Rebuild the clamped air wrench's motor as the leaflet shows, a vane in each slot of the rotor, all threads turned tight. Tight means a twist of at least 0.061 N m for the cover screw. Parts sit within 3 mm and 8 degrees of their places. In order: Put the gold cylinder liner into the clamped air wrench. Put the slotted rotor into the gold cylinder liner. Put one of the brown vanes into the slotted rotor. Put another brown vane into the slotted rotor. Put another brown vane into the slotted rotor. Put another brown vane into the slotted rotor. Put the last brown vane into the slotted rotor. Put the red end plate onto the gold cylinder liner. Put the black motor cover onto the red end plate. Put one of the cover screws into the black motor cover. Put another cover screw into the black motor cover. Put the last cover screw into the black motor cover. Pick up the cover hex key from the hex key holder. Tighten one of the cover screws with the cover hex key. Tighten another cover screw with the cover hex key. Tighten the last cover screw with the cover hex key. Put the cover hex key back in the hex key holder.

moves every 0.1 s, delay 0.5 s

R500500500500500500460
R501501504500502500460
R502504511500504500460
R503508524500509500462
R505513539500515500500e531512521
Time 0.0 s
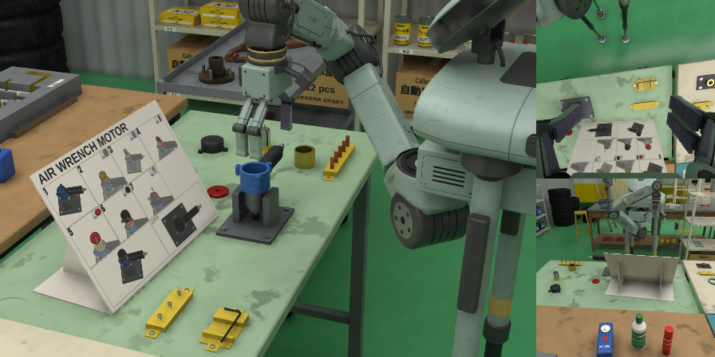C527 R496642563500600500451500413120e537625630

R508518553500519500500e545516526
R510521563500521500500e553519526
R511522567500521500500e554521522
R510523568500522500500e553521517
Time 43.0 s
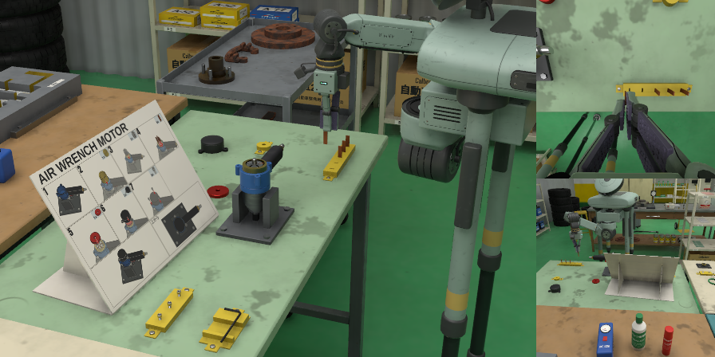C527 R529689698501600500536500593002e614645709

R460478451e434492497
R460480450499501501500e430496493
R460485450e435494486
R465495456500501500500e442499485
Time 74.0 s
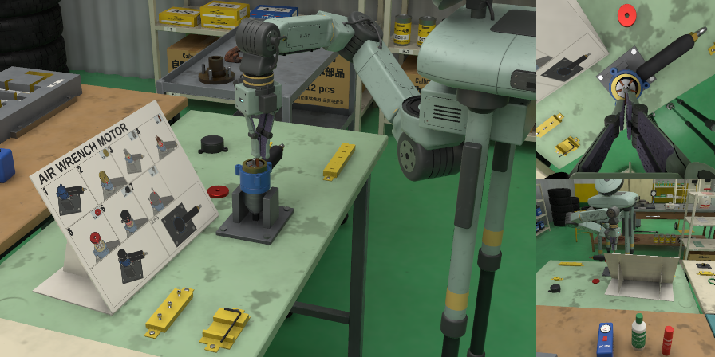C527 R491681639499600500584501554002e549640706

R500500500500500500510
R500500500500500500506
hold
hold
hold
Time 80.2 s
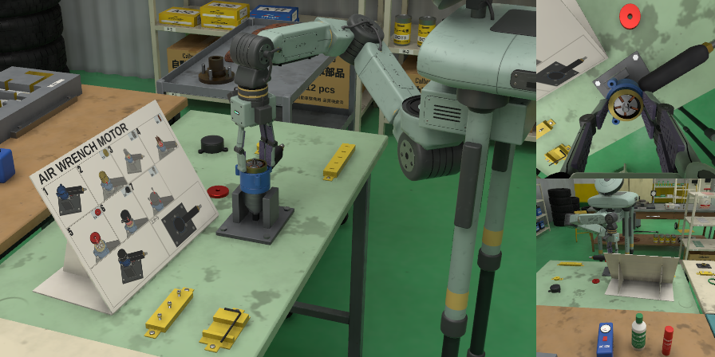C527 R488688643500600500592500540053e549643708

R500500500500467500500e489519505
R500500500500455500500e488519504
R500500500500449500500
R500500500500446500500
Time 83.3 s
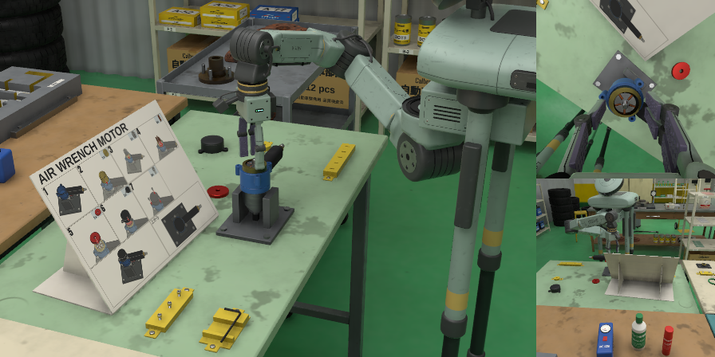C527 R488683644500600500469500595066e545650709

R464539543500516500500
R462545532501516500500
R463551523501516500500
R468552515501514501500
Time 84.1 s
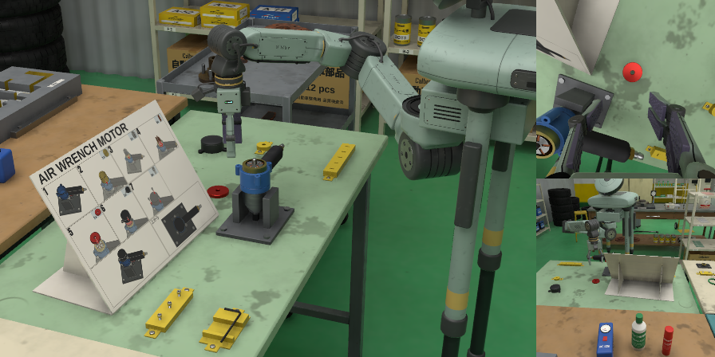C527 R471699678501600499506501600072e551655714

R500508499
hold
hold
hold
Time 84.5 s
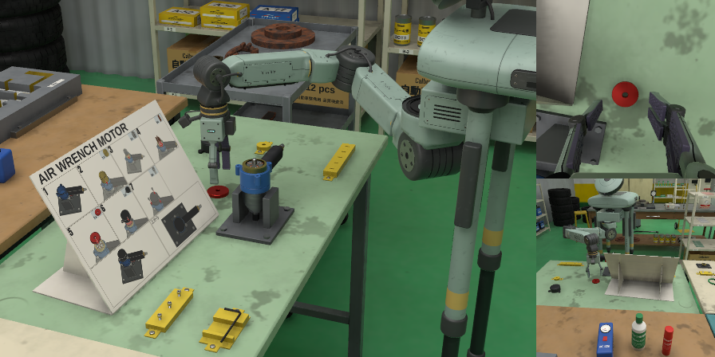C527 R465715681501600500516500599072e548663714

hold
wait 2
R500503500
R500506501
R500511501
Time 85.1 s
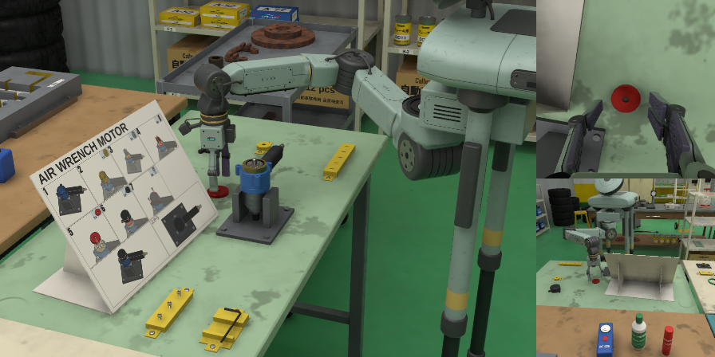C527 R465717680500600500515500599072e548664714

R500514500
R500513500
R500509500
hold
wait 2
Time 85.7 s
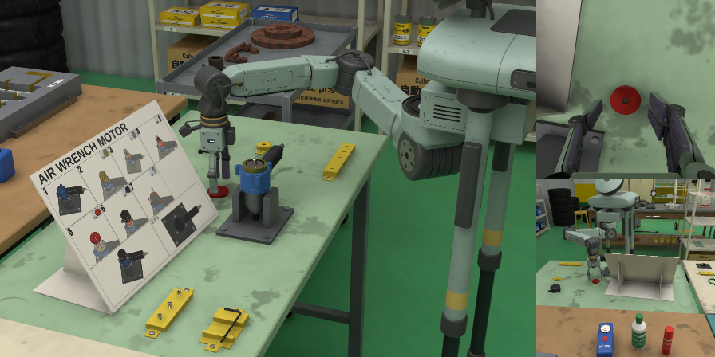C527 R465720681500600500515500599072e548665715

R500500500500500500468
hold
hold
hold
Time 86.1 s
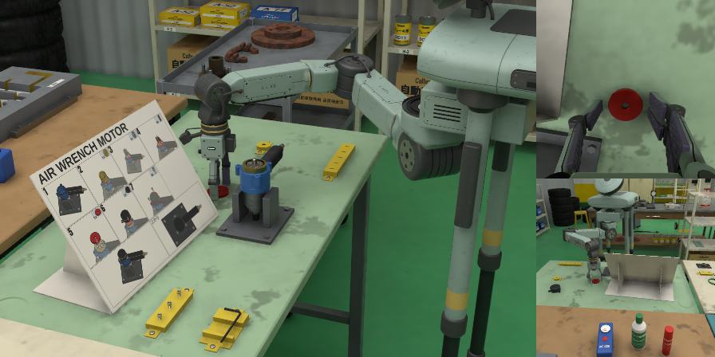C527 R465723681500600500515500599072e548666715

hold
hold
hold
hold
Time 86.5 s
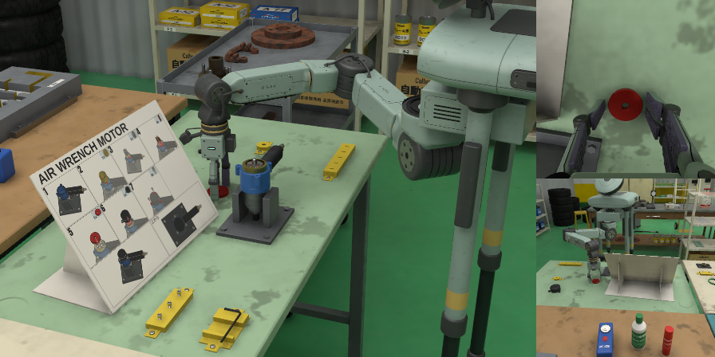C527 R465723681500600500515500599056e548666715

hold
hold
R500493500
R500484499
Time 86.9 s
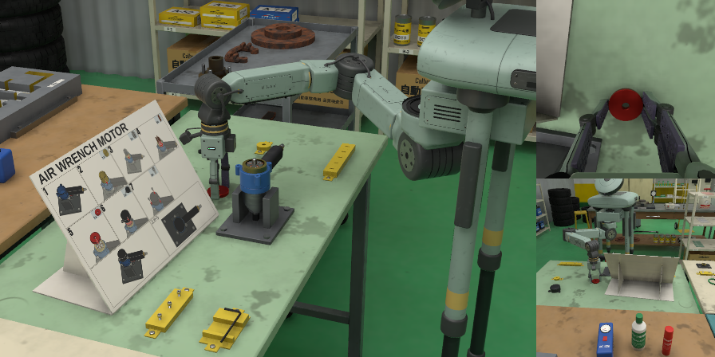C527 R465723681500600500515500599052e548666715

R502468496
R505455492e501481496
R510444485
R514440478
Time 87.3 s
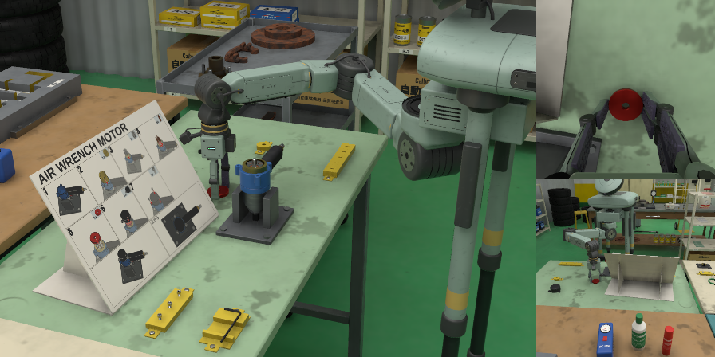C527 R465722681500600500515500599052e548666715

R519439469
R523445463
R526451457
R529457453
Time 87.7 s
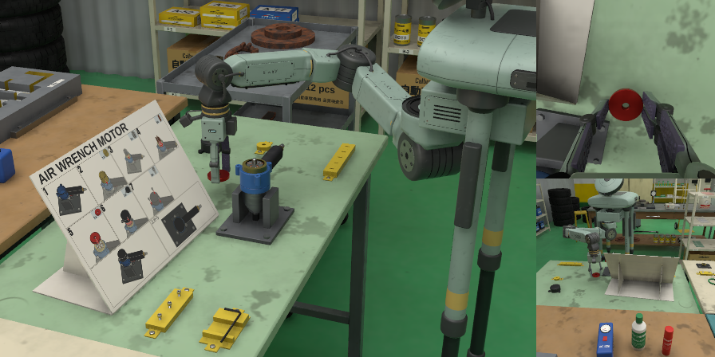C527 R467706677500600500516500599052e548659713

R530470452
R527484456
R521502467
R513516479
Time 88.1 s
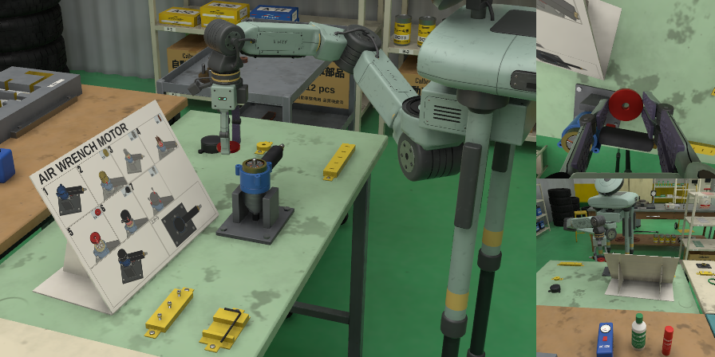C527 R475683663499600501516500599052e550645709

R506520490
R502516496
R500509499
hold
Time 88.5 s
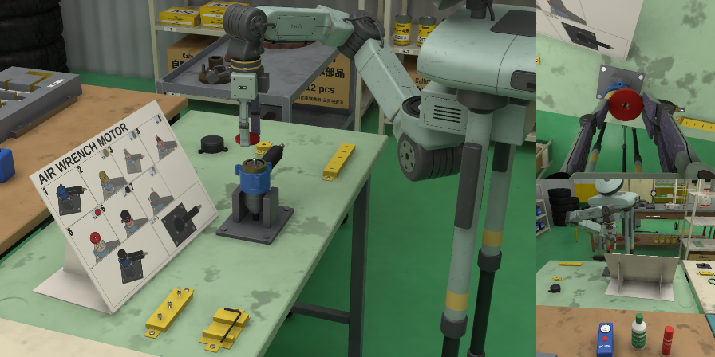C527 R486675646500600501515499599052e550637705

R500500500
hold
hold
hold
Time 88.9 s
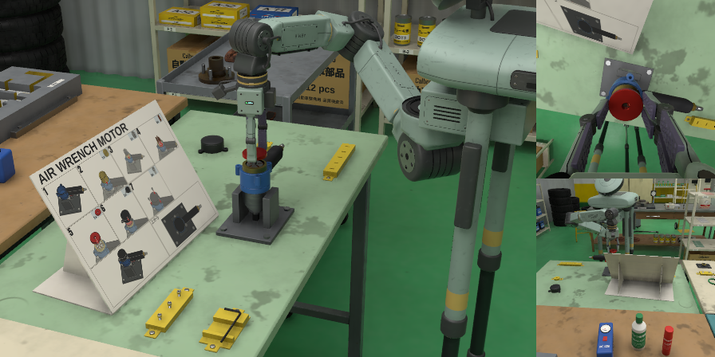C527 R488682643500600500516500599052e549640706

hold
R500504500
R500508501e497507503
R500510501e497508503
R500510500e499505502
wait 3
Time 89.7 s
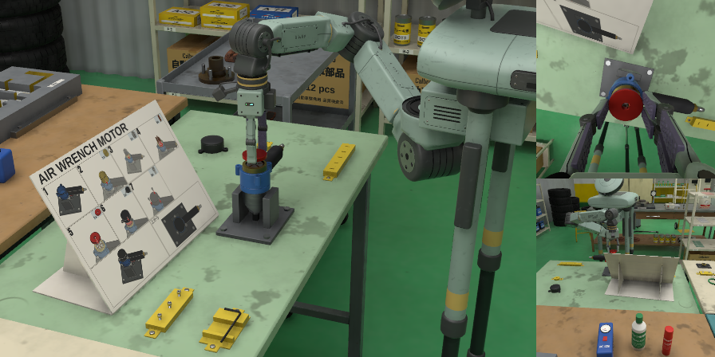C527 R488683643500600500516500599052e549641707

R500501500500500500510
hold
hold
hold
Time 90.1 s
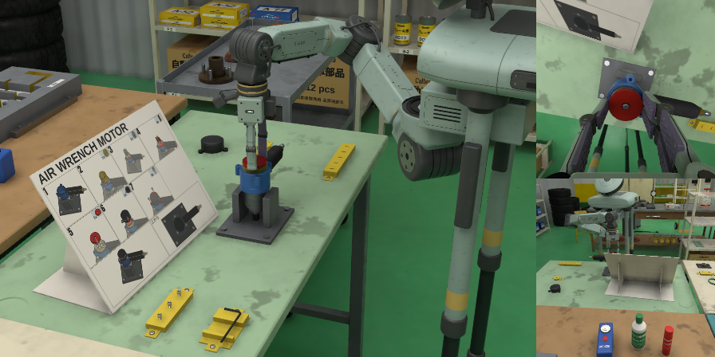C527 R488686643500600500515500599052e549642707

hold
hold
R500493500
R499486502500500500522
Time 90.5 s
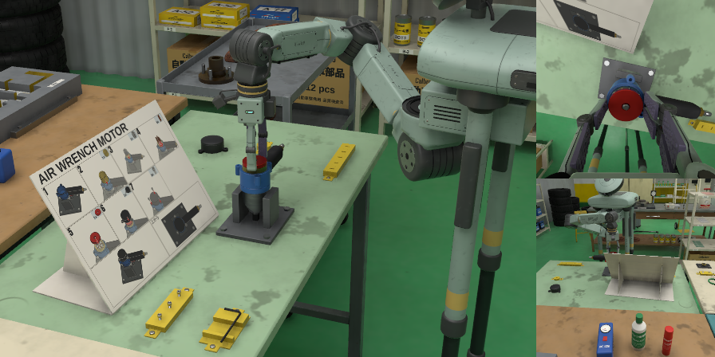C527 R488686643500600500515500599063e549642707

R497485510500501500500
R494489521500503500500
R489496539500506500500
R484504554500508500500
R481510563500509500500
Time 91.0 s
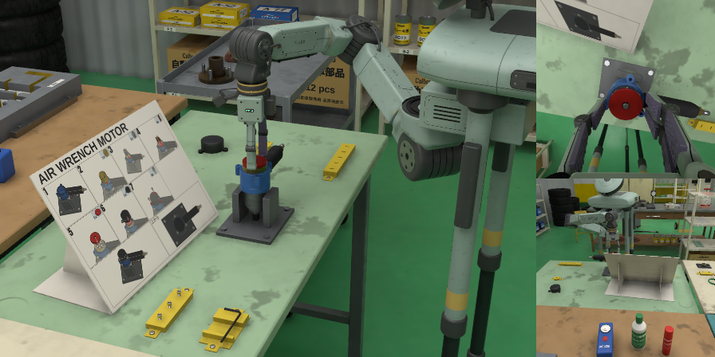C527 R488683643500600500515500599063e549641707

R480514567500509500500
R481515568501510500500
R480517568501510500500
R480518568501510501500
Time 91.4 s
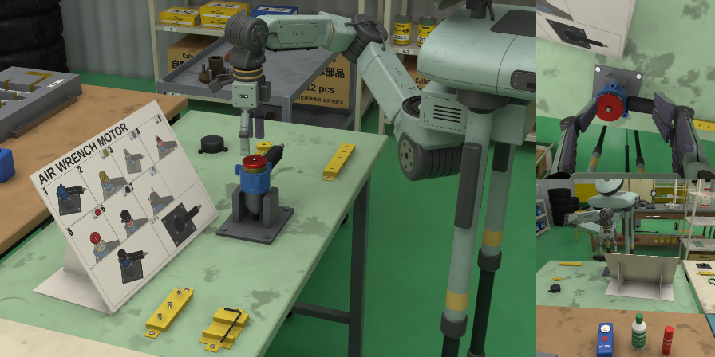C527 R483682661500600500524500597084e554643710

R480519568501510501500
R480518567501510501500
R479520568501510500500
R479521568501510500500
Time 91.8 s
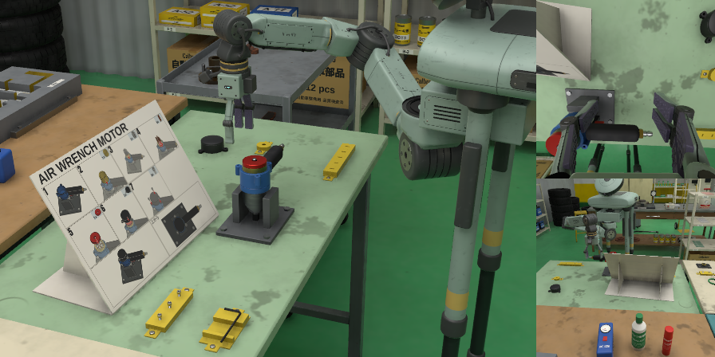C527 R474688689501600499537501593084e558649714

R480522567502510501500
R481523562502510501500
R483523555502509501500
R487523542502507501500
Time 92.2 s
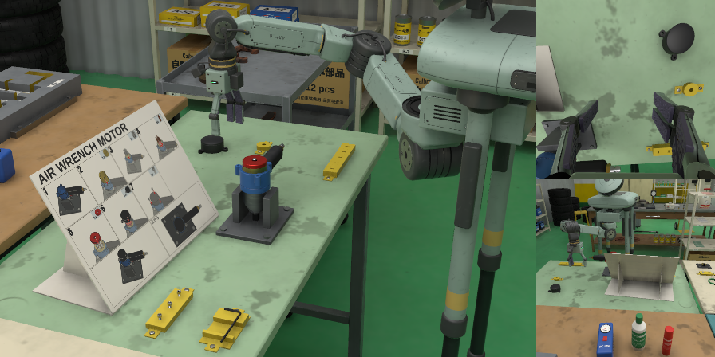C527 R467695713501600499548501588084e555654715

R491523530502504501500
R494520515
R496514505
R499508500
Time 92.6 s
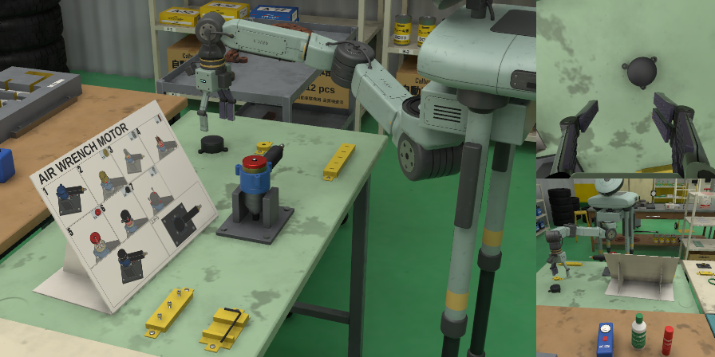C527 R460704738501600499560501580084e544660712

hold
hold
hold
hold
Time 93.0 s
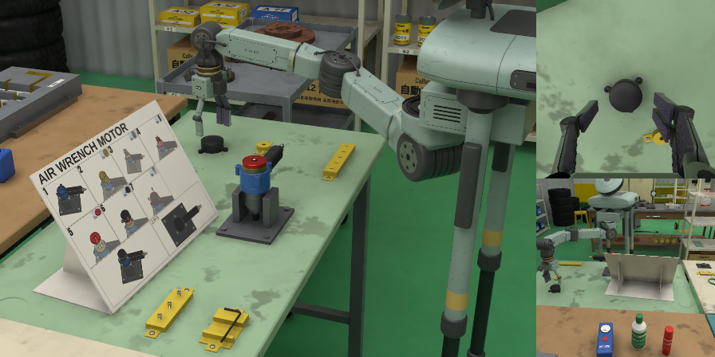C527 R458712746500600500563500578084e539664711

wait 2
R499503500
R499507500
R500514501
R501518501500501500500
R500516500
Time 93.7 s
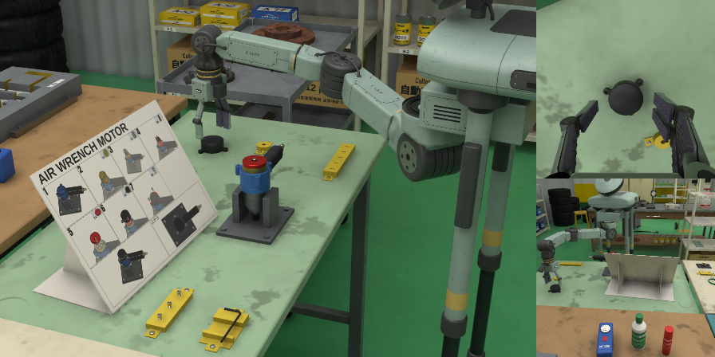C527 R458713746500600500563500578084e540664711

R499511499
hold
hold
hold
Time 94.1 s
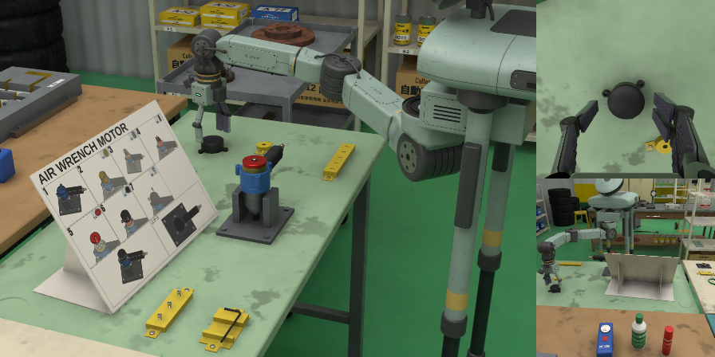C527 R458719746500600500563500578084e541667712

R500500500500500500464
hold
hold
hold
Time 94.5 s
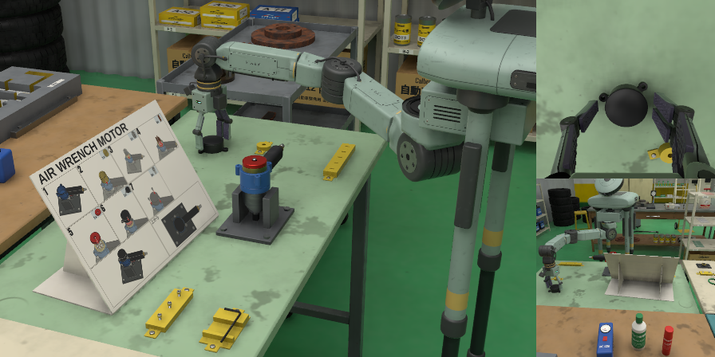C527 R457721746500600500563500577084e541668712

hold
hold
hold
hold
hold
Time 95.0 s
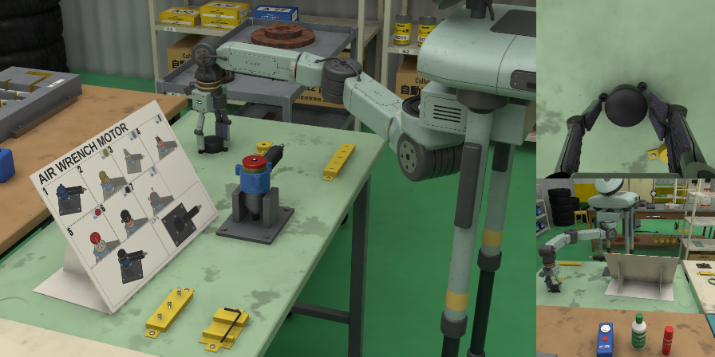C527 R457721746500600500563500577066e541668712

hold
hold
hold
R500493499
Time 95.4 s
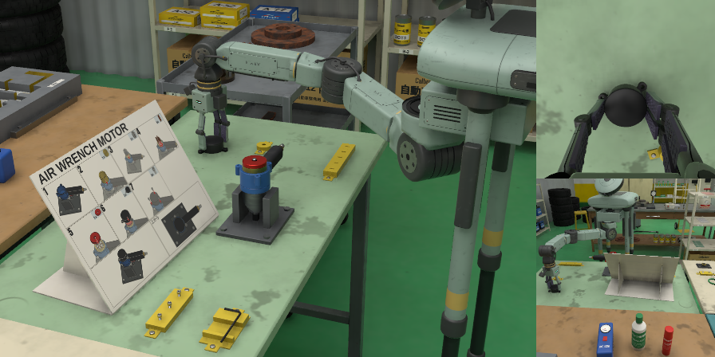C527 R457721746500600500563500577062e541668712

R502485496500499500500
R505473484500495500500
R509467469500491500500
R513462454500487500500
R517461445499483500500
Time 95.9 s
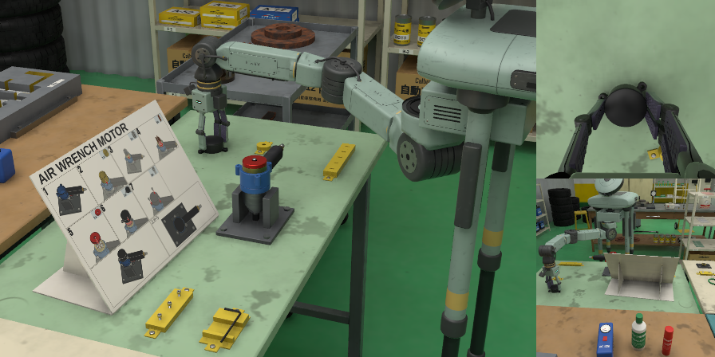C527 R457720746500600500563500577061e541668712

R518462440499481499500e522485504
R519465438499480499500e516486502
R518467436499480499500
R519470437498481499500
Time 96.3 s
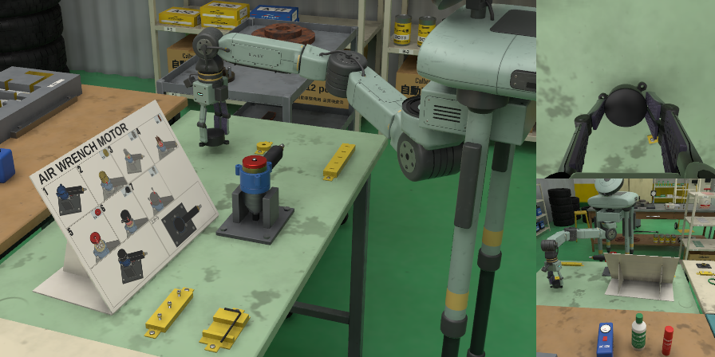C527 R460710738500600501556499583061e548661714

R519471435498481499500
R519473434499480499500
R519474434499480499500
R520477433499480499500
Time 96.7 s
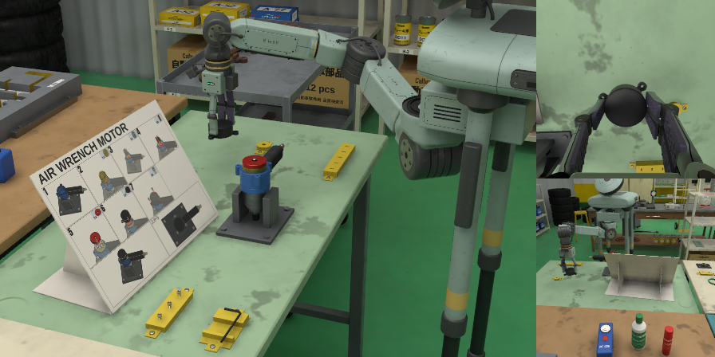C527 R468693710499600501530499596061e556654715

R520479432499480499500
R520482432499481499500
R518487436499481499500
R516493444499483500500
